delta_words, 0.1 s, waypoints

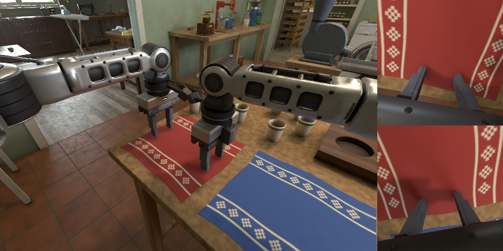R 59 327 324, 0 100 0, 67 0 74, 50. L -81 326 453, 0 100 0, -68 0 -74, 50. Base. Head 12 35. Camera 1124, 0 57 82, 100 0 0

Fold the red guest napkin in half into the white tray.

R down 3 L down 1 B499500500 E496500
